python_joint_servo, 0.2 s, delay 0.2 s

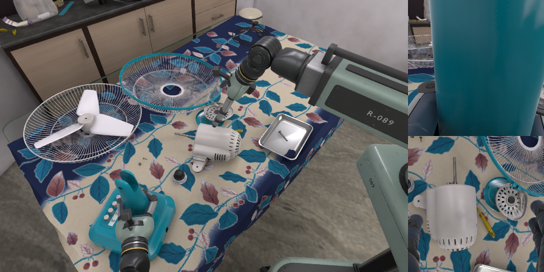R joints 34 94 20 0 -66 65, 511 -478 965, 39 -26 -88, -19 -96 20, 126, tips 0 -75 146, 12 74 147, -12 74 147. L joints -12 70 260 93 -61 -20, 737 -202 881, 26 -96 -12, -96 -27 -1, 0, tips 0 12 140, 12 4 141, -12 1 141. Torso joints 637. Camera 514 117 1488, 6 -66 -75, -100 -7 -2
right.servo_j([0.589, 1.647, 0.020, 0.001, -1.155, 1.132])
right.gripper.move(0.126)
right.move_thumb(0.000, -0.075, 0.146)
right.move_index(0.012, 0.074, 0.147)
right.move_middle(-0.012, 0.074, 0.147)
left.servo_j([-0.218, 1.216, 0.260, 1.626, -1.073, -0.346])
left.gripper.move(0.000)
left.move_thumb(0.000, 0.012, 0.140)
left.move_index(0.012, 0.004, 0.141)
left.move_middle(-0.012, 0.001, 0.141)
torso.move(0.637)

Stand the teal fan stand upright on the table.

right.servo_j([0.589, 1.646, 0.020, 0.001, -1.155, 1.132])
right.move_thumb(0.000, -0.074, 0.145)
left.servo_j([-0.221, 1.213, 0.261, 1.611, -1.065, -0.342])
left.move_thumb(0.000, -0.005, 0.131)
left.move_index(0.012, 0.016, 0.133)
left.move_middle(-0.012, 0.016, 0.134)
